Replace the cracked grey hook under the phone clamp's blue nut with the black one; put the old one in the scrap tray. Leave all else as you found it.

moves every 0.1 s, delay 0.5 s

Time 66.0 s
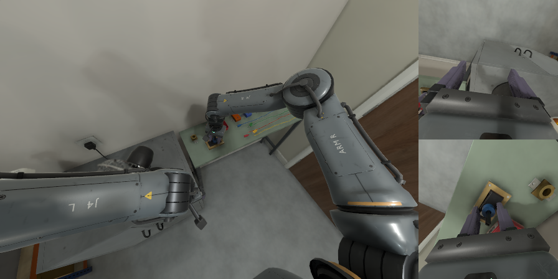C559 R507674349500600500407500537039e559562314 L481650266500600500410500456094e434526243

R500500500500523500500
R500500500500545500500
R500500500500553500500
R500500501500553500500
R500500500500553500500
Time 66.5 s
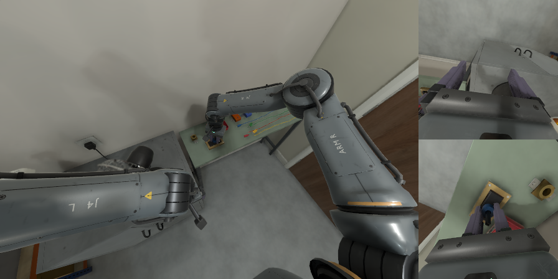C559 R507674349500600500407500537026e559562314 L481650266500600500410500456094e434526243

R500500500500554500500
R500500500500554500500
R500500500500553500500
R500500500500553500500
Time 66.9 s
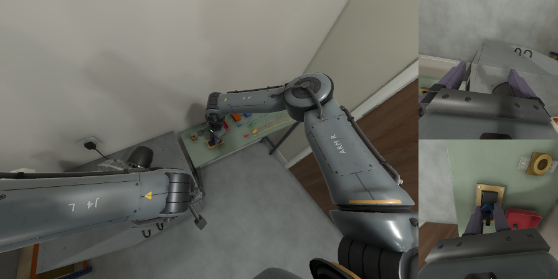C559 R507674349500600500440500580026e561566315 L481650266500600500410500456094e434526243

R500500500500553500500
R500500500500553500500
R500500500500553500500e502508500
R500500500500554499500e499501499
